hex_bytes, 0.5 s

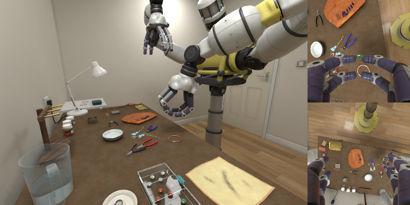R 28 -128 1105, 0 100 -1, 60 -1 -80, 202, tips 29 -117 235, 29 116 235, -29 116 235, -29 -116 235. L 96 259 775, -33 94 14, 93 29 25, 16, tips 29 21 210, 29 -21 211, -29 -19 209, -29 20 209. Camera 381, -1 24 97, 100 2 0

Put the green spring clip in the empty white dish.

8018008008008008010008008008008008008008008008008008008006A78014F3980ADE790EEE800800800800800800800800800800800800
